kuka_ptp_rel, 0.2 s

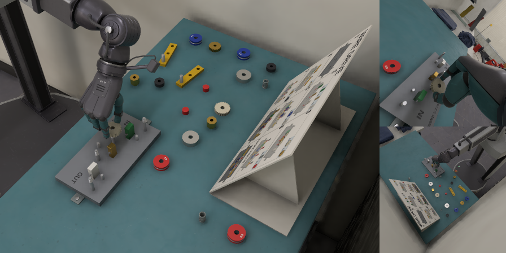R joints -7 82 78 -37 -79 89, 640 -40 73, 0 0 -100, 25 -97 0, 17, tips 15 17 122, 16 65 123, 7 33 70, -8 29 65, -17 31 57. Torso joints 703. Base. Camera 1211 -422 890, -41 48 -77, 75 66 1

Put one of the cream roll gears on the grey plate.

PTP_REL {A1 0.26, A2 -0.20, A3 0.5, A4 -0.02, A5 0.31, A6 -0.09}
GRIP(1.4)
